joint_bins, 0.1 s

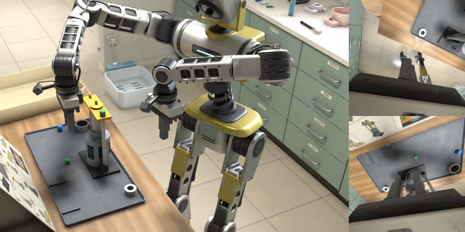R joints 112 36 -121 82 -69 76 66, 518 -219 1035, 0 0 -100, -45 -89 0, 30. L joints 121 25 -114 104 -65 76 -122, 408 76 1080, 0 1 -100, -21 -98 -1, 0. Torso joints 465. Camera 1332 833 1909, -66 -52 -54, -64 77 4

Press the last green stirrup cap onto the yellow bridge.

120 132 125 130 122 119 127 69 128 128 128 128 128 128 128 0 128
